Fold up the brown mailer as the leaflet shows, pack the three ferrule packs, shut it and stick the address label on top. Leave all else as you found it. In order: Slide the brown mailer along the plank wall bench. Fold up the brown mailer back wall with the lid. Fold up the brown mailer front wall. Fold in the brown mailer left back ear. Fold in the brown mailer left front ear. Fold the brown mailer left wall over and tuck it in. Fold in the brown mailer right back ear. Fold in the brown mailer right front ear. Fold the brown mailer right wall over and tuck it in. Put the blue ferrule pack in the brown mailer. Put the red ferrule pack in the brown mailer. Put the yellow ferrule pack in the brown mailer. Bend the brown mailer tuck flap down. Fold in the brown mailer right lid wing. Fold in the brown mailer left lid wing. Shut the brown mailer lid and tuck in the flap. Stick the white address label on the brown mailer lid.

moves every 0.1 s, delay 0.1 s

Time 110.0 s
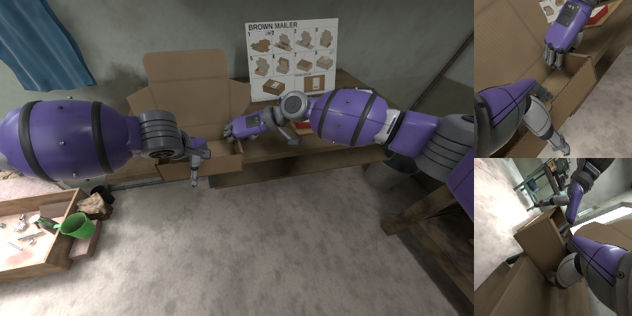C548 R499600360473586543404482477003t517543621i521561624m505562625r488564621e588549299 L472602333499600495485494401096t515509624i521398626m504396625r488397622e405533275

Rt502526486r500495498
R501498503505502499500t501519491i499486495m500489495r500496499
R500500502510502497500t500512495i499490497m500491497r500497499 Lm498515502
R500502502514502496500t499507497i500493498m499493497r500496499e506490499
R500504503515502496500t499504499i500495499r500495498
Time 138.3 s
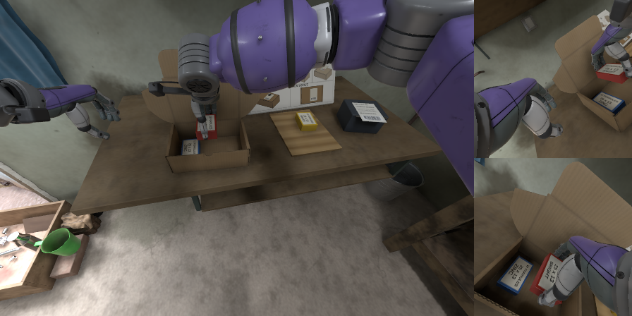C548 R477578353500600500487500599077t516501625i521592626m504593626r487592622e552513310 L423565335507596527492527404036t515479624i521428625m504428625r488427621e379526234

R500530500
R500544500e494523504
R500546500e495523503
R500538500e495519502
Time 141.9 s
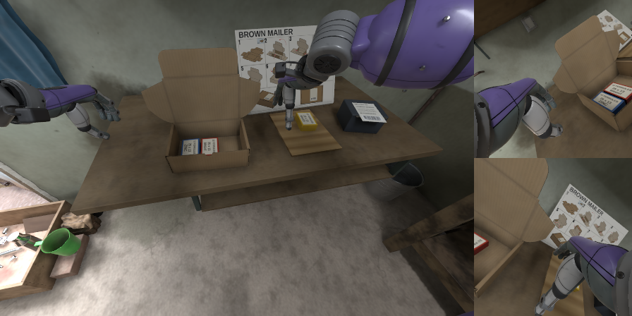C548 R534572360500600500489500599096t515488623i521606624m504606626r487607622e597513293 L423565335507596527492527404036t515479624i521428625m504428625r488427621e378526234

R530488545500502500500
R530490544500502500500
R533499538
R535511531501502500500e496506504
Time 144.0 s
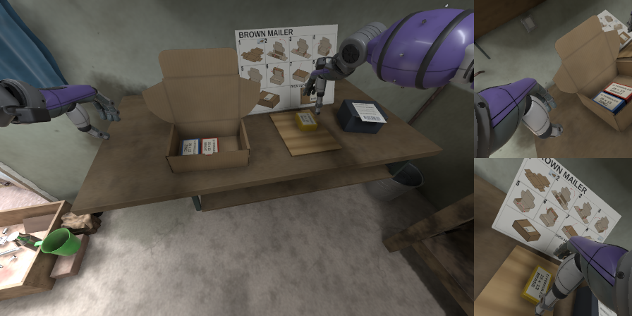C548 R563583389500600500494500600096t515488623i521606624m504606626r487607622e595521296 L423565335507596527492527404036t515479624i521428625m504428625r488427621e379526234

R500534501500501500500e495510504
R500528500
R500522500
R500514500
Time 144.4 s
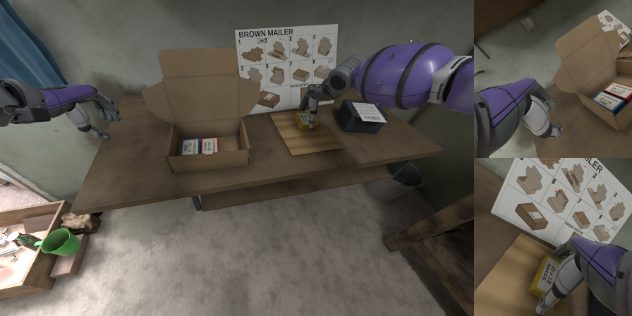C548 R563598389500600500495500600096t515488623i521606624m504606626r487607622e592528299 L423565335507596527492527404036t515479624i521428625m504428625r488427621e379526234

hold
hold
Rt500507502i500493502m500497500r500497500
Rt500513502i500488502m500492500r500491500
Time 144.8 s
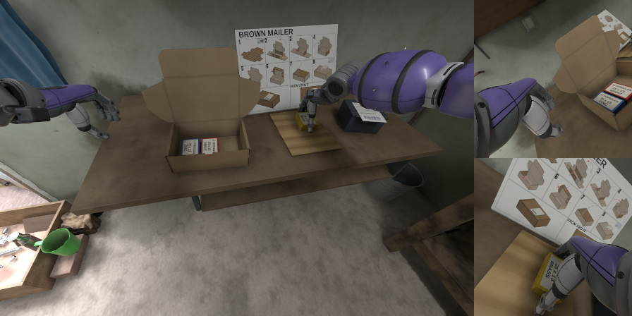C548 R563599389500600500495500600096t515488623i521606624m504606626r487607622e592529299 L423565335507596527492527404036t515479624i521428625m504428625r488427621e379526234

Rt500515501i500485501m500489500r500488500
Rt499511500i500489500m500488500r500488500
Rt499503500i500505500m500488500r500488500
Rt500499500i500503500m500493500r500496500
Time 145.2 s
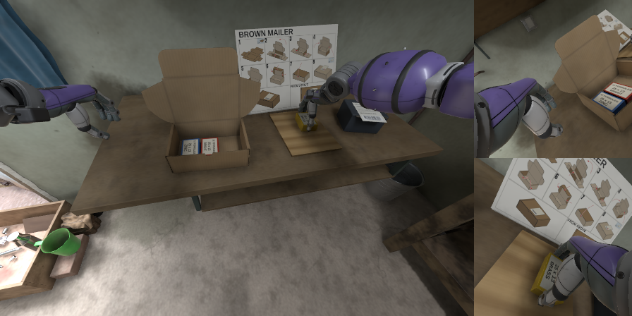C548 R563599389500600500495500600079t515499624i521593626m504594625r488594622e592529299 L423565335507596527492527404036t515479624i521428625m504428625r488427621e379526234

Rt500511501i500495500m500501500r500499500
Rt500523501i499487500m500501500r500499500
Rt500529499i499486500m500498499
Rt500524499m500495499
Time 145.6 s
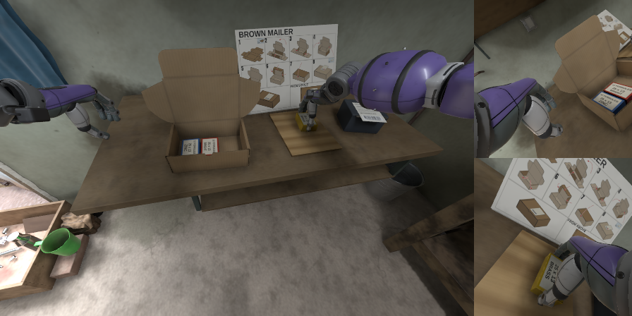C548 R563599389500600500495500600077t516502625i521593626m504594625r487594621e592529299 L423565335507596527492527404036t515479624i521428625m504428625r488427621e379526234

Rm501494500
Rt499522499i500486500
hold
R500496500i500486501
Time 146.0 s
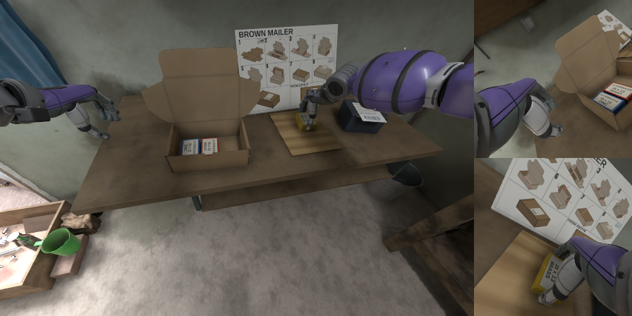C548 R563599389500600500495500600077t516502625i521593625m504594625r487594621e592529299 L423565335507596527492527404036t515479624i521428625m504428625r488427621e379526234

R499477500
R497457499
R486450494500499500500
R474454488e502476496 Le500500501
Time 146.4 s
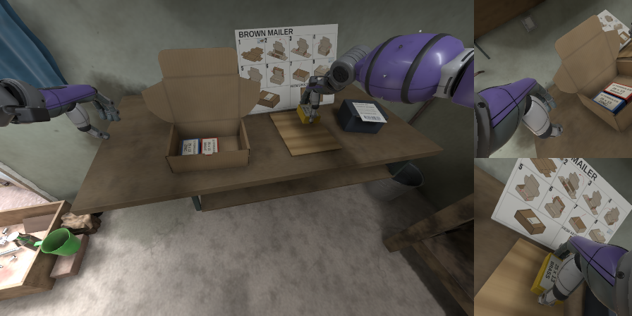C548 R562588389500600500495500600077t516502625i521593626m504594625r487594621e594525298 L423565335507596527492527404036t515479624i521428625m504428625r488427621e378526234

R467465480500499500500e502479496
R466474472500498500500e505484494
R468487464e508490492
R468494459499498500500e509493491
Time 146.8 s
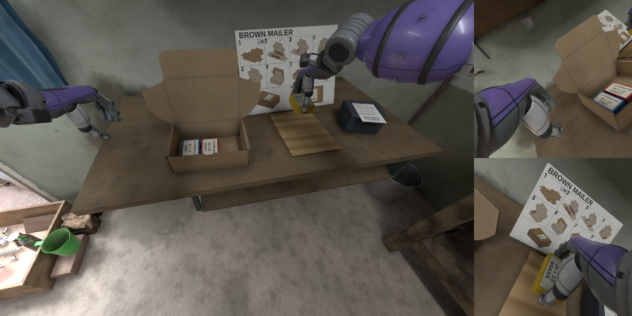C548 R548574379500600501493499600077t515502625i521593626m504594625r487594621e596517295 L423566335507596527492527404036t515479624i521428625m504428625r488427621e379526234

R467496456499497500500e507495493
R466497457e503494496
R463498465499498500500e494492503
R456499474499498500500e484492511
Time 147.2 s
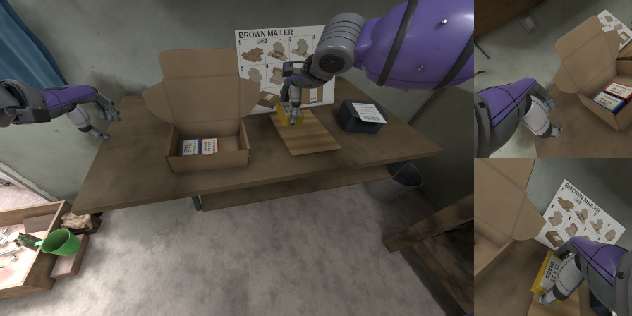C548 R532573360500600501489500599077t515502625i521593626m504594625r487594621e597513293 L423565335507596527492527404036t515479624i521428625m504428625r488427621e378526234

R450500485499498500500e472493519
R447501494e462492523
R445501497500499500500
R444502498
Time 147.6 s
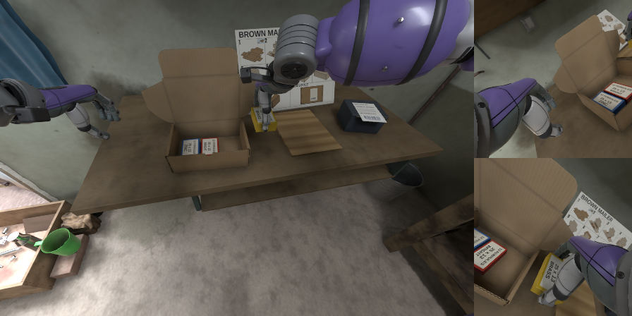C548 R510573355500600500487500599077t515502625i521593626m504594625r487594621e583510302 L423565335507596527492527404036t515479624i521428625m504428625r488427621e379526234

R449510500500499501500
R455517501e458507516
R473513502e473504509
R491504501t499522500m500494500r501496501
